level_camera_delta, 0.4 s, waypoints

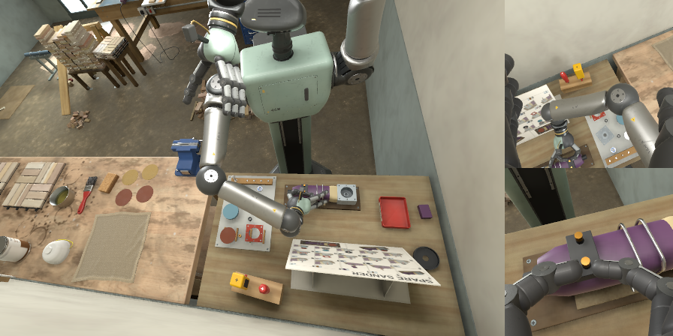R 18 1000 429, 28 56 78, 94 -1 -33, 8, tips 0 -15 129, 23 88 140, 0 10 130, -23 91 138. L -176 380 394, -34 61 -71, -83 15 53, 126, tips 0 76 145, 23 -74 147, 0 -74 147, -23 -74 147. Base. Camera 1087, -18 85 49, 98 21 0

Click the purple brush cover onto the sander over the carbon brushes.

R500498500500500501509t500497500i500514490m500505500r500509492 L501500500 B500500500
